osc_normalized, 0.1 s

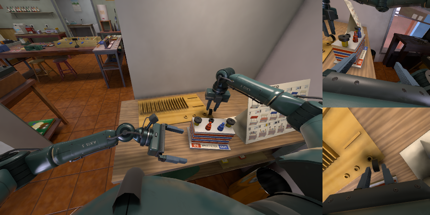R 507 -408 79, -1 0 -100, -44 -90 0, 31. L 299 -137 133, -26 -92 -29, -96 28 0, 110. Base. Camera 111 -18 510, 73 -16 -67, -21 -98 0

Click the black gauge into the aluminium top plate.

[0.003, -0.005, -0.053, 0.000, 0.000, 0.000, 0.44, 0.000, 0.000, 0.000, 0.000, 0.000, 0.000, -1.00, 0.000, 0.000, 0.000]
